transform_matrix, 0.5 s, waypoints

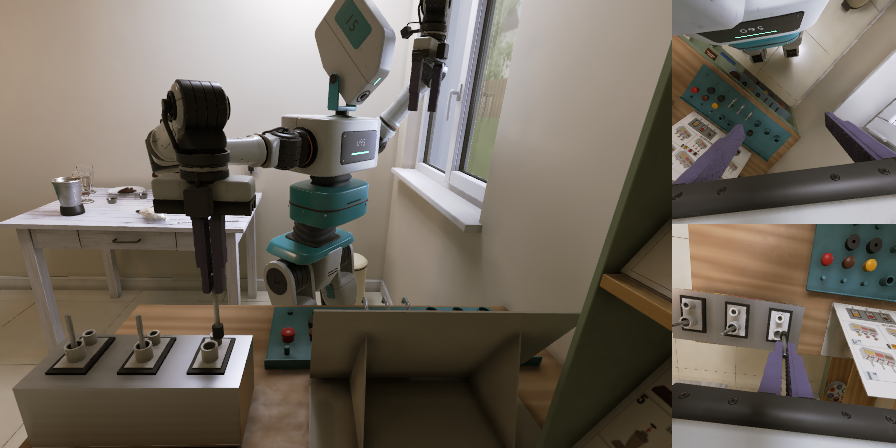R 303 -654 270, 0 1 -100, 78 63 1, 6. L 320 40 546, 0 0 -100, 0 100 0, 128. Base. Camera 720 -933 539, -54 78 -33, 81 59 5
right matrix: -0.628 0.778 0.003 0.303 0.778 0.628 0.009 -0.654 0.005 0.008 -1.000 0.270; gripper: 0.006
left matrix: -1.000 -0.001 0.000 0.320 -0.001 1.000 0.000 0.040 0.000 0.000 -1.000 0.546; gripper: 0.128
base: 0.000 0.000 0.000

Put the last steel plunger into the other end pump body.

right matrix: -0.628 0.779 0.001 0.297 0.779 0.628 0.000 -0.667 0.000 0.001 -1.000 0.268; gripper: 0.000
left matrix: -1.000 -0.001 -0.001 0.320 -0.001 1.000 0.000 0.040 0.001 0.000 -1.000 0.546
base: 0.000 0.000 -0.001
